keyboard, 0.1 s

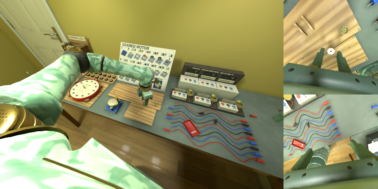R 526 299 128, 0 100 0, 87 0 -49, 110. L 19 488 379, 0 100 0, 35 0 -94, 36. Base. Camera 532, 0 74 67, 100 0 0

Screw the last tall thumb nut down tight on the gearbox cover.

L> f2 q2
